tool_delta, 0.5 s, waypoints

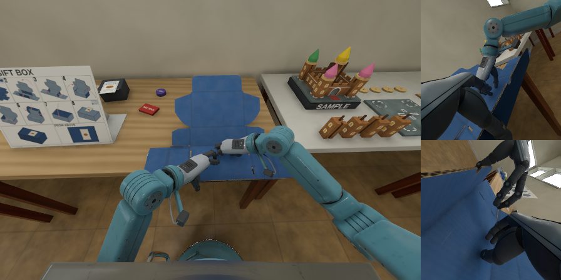R 66 480 315, -7 92 38, -98 -13 13, 23, tips 13 28 124, 21 66 125, 4 66 125. L -10 442 208, 27 94 20, -57 32 -75, 96, tips 15 10 124, 21 -100 126, 4 -104 125. Base. Head 0 52. Camera 1300, 0 78 62, 100 0 0

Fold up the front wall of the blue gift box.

R506497515499502500508t510492502i499500501m500500500 L474488517452483470499t499498501i500495498m500500500 B500500500
